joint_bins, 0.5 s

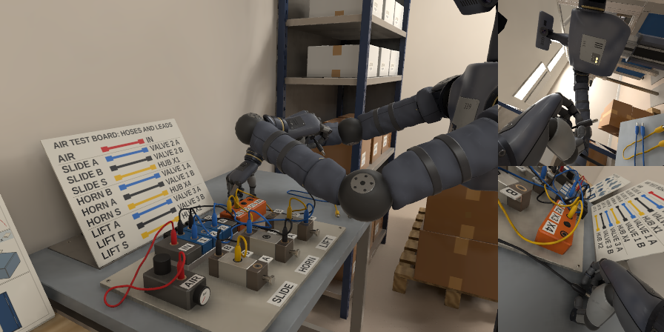R joints 62 27 -63 60 79 -56 -30, 677 -135 837, 0 0 -100, 61 79 0, 14, tips 17 26 107, 18 67 108, 6 44 74, -10 40 66, -21 39 60. L joints 61 13 -47 69 136 -101 -107, 449 -35 1059, -33 -75 -58, 80 10 -59, 1, tips 17 -35 106, 18 -56 109, 7 -45 62, -10 -43 56, -22 -41 51. Torso joints 676. Base. Camera 448 938 1251, 18 -95 -25, -98 -19 0

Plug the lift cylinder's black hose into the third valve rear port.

128 128 128 127 128 128 127 18 128 132 128 128 124 128 128 128 128 128 128 128 128 128 128 128 128 128 128 128 128 128 0 128 128 128 128 128 128 128 128 128 128 128 128 128 128 128 128 128 128 128
